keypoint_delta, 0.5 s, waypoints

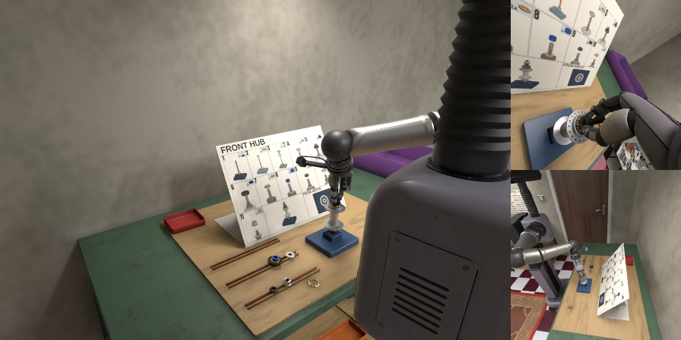R 216 394 782, 0 100 -1, 47 1 88, 11, tips 13 27 104, 20 50 105, 5 51 104, -8 34 51. Base. Camera 549, 0 37 93, 100 1 0

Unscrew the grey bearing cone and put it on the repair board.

R499499497527501515473501491t500509498i499494498m500496499r500501497 B500500500
